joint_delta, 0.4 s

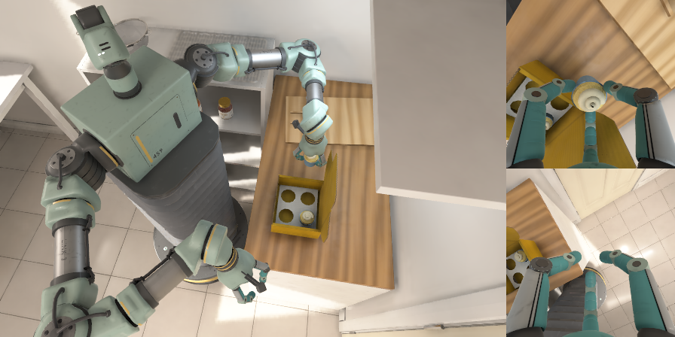R joints 98 40 -97 122 98 -94 -125, 513 -144 268, 42 6 -91, -46 -84 -27, 33, tips 0 -25 147, 21 12 147, -22 12 147. L joints 60 62 -70 120 112 -122 21, 402 349 143, 0 15 -99, -24 96 15, 50, tips 0 31 147, 29 -17 146, -29 -17 146. Torso joints 494. Base. Camera 602 -230 1099, -31 38 -87, 80 61 -2

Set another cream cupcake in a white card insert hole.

R500500500501500500501501t500500500i500500500m500500500 L548337470426503444424485t500496499i496503498m505503499 B500500500
